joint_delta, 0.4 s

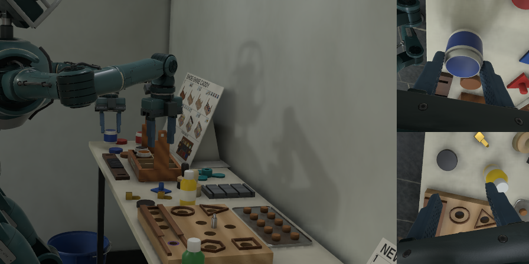R joints 103 67 -94 106 -83 96 -78, 430 -335 188, 1 0 -100, 89 46 1, 58. L joints 50 77 -55 105 99 -81 -66, 400 345 73, -1 -33 -94, 100 0 -1, 48. Torso joints 353. Base. Camera 28 -1975 574, 29 93 -21, 96 -29 5

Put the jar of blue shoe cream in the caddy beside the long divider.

R501500501499501502500500 L590397499553476427661490 T499 B500500500
